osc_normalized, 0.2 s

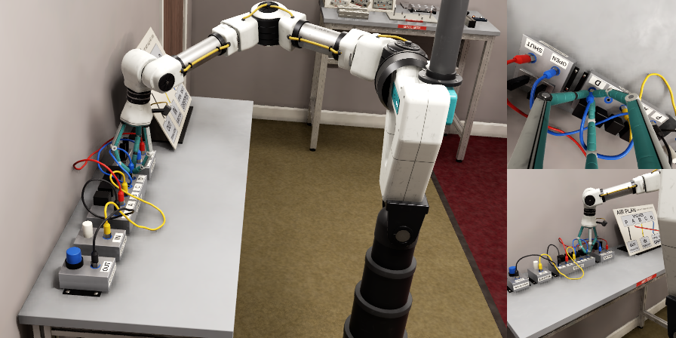R 689 -196 74, 10 0 -99, -6 100 0, 9, tips 0 -12 198, 8 4 198, -10 6 199. Base. Camera 284 1251 894, 5 -88 -47, -99 -9 7

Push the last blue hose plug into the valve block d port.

[-0.006, 0.000, -0.084, 0.000, 0.000, 0.000, 0.74, 0.000, 0.025, -0.014, -0.028, -0.019, -0.023, 0.032, -0.018, -0.024, 0.002, 0.001, 0.000]
